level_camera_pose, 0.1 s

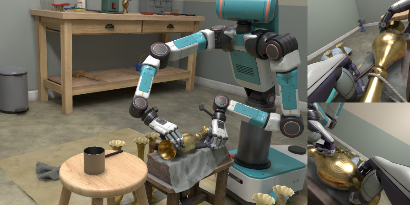R 118 553 1318, 37 93 -7, 74 -34 -58, 52, tips 15 12 122, 21 82 123, 4 77 123, -12 81 119, -28 93 103. L 274 601 1421, -34 94 -6, -18 0 98, 0, tips 18 -30 103, 20 -54 103, 6 -36 87, -9 -31 78, -18 -32 70. Camera 984, 1 27 96, 100 -5 0
R529638579537593493574466442052t500500500i500500500m500500500r500500500l500500500 L569650605466594494482500598000t500500500i500500500m500500500r500500500l500500500

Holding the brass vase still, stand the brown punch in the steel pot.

R530639579537593493574466442038t501515498i500488500m500498500r500498500 L569651605467594494482500598000t499501501i501503499r500500499
